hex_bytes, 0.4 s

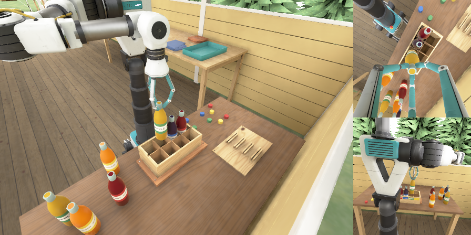R -65 408 541, 0 100 -1, 67 0 -74, 18, tips 0 -15 198, 13 8 199, -13 7 199. Base. Camera 721, 1 66 76, 100 -2 0

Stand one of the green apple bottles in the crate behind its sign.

8087F786D800800800FB4800800800800800800800800800800800800
